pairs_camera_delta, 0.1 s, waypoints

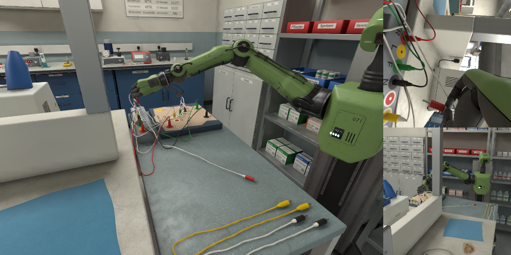R -252 -133 840, -80 28 54, -46 29 -84, 0, tips 17 37 106, 19 53 107, 7 45 63, -10 43 56. Base. Camera 411, 1 -89 -45

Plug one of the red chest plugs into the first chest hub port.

position x=-12 y=+19 z=+20 rotation rx=+3.3 ry=+2.7 rz=+3.6 thumb thumb_x=+2 thumb_y=+9 thumb_z=-5 index index_x=+2 index_y=-8 index_z=-5 middle middle_x=+0 middle_y=-1 middle_z=+1 ring ring_x=+0 ring_y=+0 ring_z=+0 | base forward=+0 left=+0 turn_left=+0.0
